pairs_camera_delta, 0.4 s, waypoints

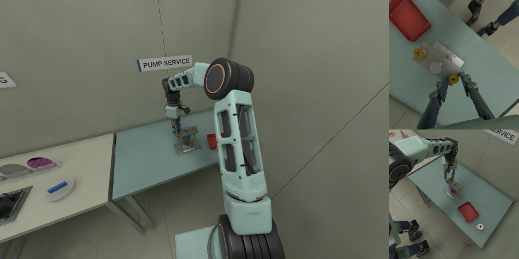R -105 4 781, 0 75 66, -26 64 -73, 37. Base. Camera 691, 0 -75 -66

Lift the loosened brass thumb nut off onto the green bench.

position x=+1 y=+0 z=+1 rotation rx=+0.3 ry=+38.8 rz=+34.2 | base forward=+0 left=+0 turn_left=+0.0
